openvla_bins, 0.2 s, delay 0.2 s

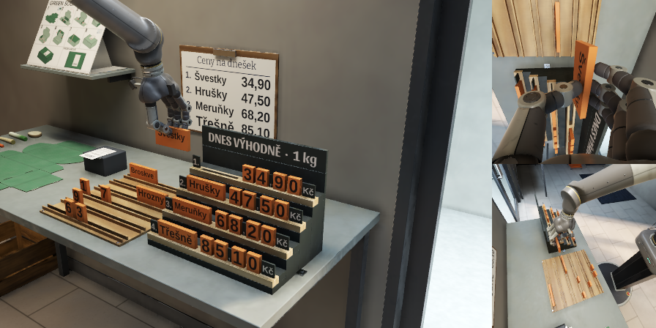R -227 -96 1421, 14 86 50, 56 -48 67, 8, tips 0 1 169, 30 39 178, 0 32 179, -30 37 178. Camera 1517, 0 -94 -34

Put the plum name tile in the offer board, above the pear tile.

158 133 109 130 129 124 0 128 128 128 128 128 128 128 128 128 128 128 128
